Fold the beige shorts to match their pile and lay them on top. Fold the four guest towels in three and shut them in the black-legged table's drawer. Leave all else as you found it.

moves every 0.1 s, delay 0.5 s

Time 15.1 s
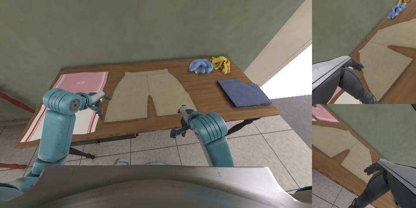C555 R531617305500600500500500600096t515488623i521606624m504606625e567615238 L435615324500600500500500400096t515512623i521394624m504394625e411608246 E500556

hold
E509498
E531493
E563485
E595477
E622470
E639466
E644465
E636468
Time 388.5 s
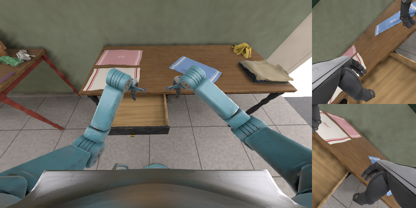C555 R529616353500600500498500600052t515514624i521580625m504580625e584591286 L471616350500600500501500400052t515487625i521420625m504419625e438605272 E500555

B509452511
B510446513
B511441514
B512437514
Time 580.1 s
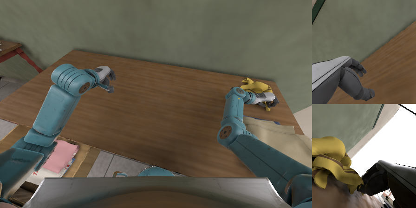C555 R658625339570571490570429490001t516537626i522552626m504554626e573597281 L446593346499597526501526403050t515486625i521420625m505420625e402594268 E500555

Rt505544477i496472485m501487492
Rt505543477
hold
hold
R500498499
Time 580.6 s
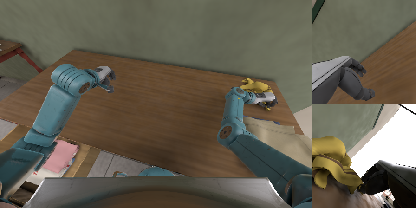C555 R658625339570571490570429490000t516537626i522552626m504551626e573597281 L446593346499597526501526403050t515486625i521420625m505420625e402594268 E500555

R500495498
R500493498
R499492498
R497490498
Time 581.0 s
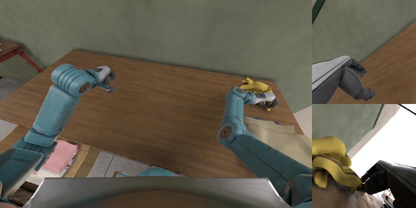C555 R658625339570571490570429490000t515537626i522552626m501551625e573597281 L446593346499597526501526403050t515486625i521420625m505420625e402594268 E500555

R495488498
R495486498
R495486498
R494486498
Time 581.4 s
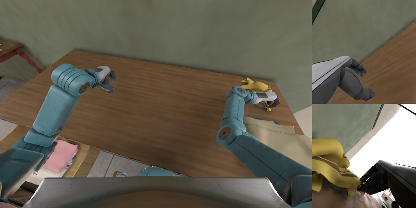C555 R658622338570571490570429490000t515537626i522552626m501551625e571598280 L446593346499597526501526403050t515486625i521420625m505420625e402594268 E500555

R495486498
R497491499
hold
R499500500
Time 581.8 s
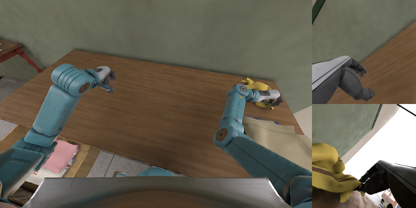C555 R655617337570571490570429490000t515537626i522552626m501551625e568599280 L446593346499597526501526403050t515486625i521420625m505420625e402594268 E500555

hold
hold
hold
hold
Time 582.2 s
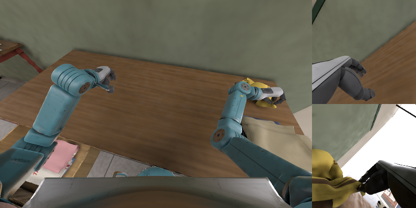C555 R654613336570571490570429490000t515537626i522552626m501551625e567600279 L446593346499597526501526403050t515486625i521420625m505420625e402594268 E500555

R494489503501495500500e501507491
R487478505501491500500e502512483
R482473506500488499500e504512481
R482473507500488499500e508510482
R483474507500488500500t505543477e512508484
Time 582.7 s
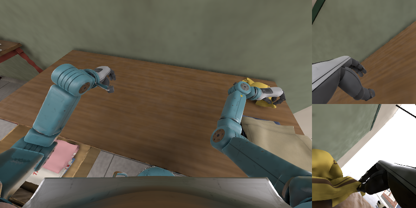C555 R654613336570571490570429490000t515537626i522552626m501551625e566600279 L446593346499597526501526403050t515486625i521420625m505420625e402594268 E500555

R483474507500488500500i496471485e516506485
R483474507500488499500e519504487
R483475506500488499500e522502488
R479477506500487499500e519502487
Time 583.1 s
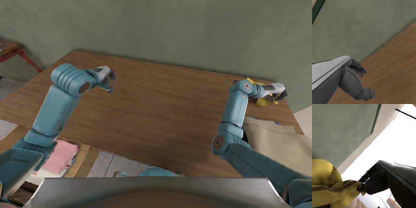C555 R648604339571570500570429499000t515538626i522552626m501551625e568604272 L446593346499597526501526403050t515486625i521420625m505420625e402594268 E500555

R474479505501486499500e510503488
R471481505501485499500
R471481505501485499500
R472480505501486499500
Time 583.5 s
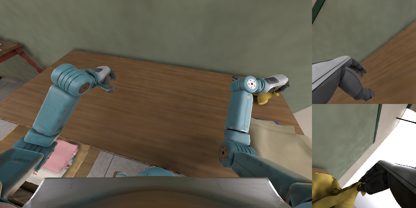C555 R641593342571570512569428511000t515537626i521551626m501551625e576606266 L446593345499597526501526403050t515486625i521420625m505420625e402594268 E500555

R472480505501486498500
R472481505501485498500
R472481505501485499500
R473480505501485499500e505498500
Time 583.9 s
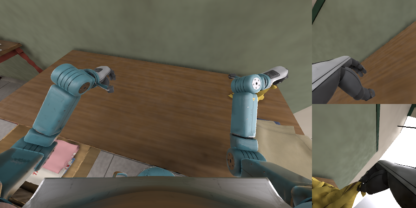C555 R630584345568568527564427524000t516537626i521551626m502550625e578607262 L446593345499597526501526403050t515486625i521420625m505420625e402594268 E500555

R472480505501485499500e507497502
R473480505501486498500
R472481505501486498500
R471482504501485499500
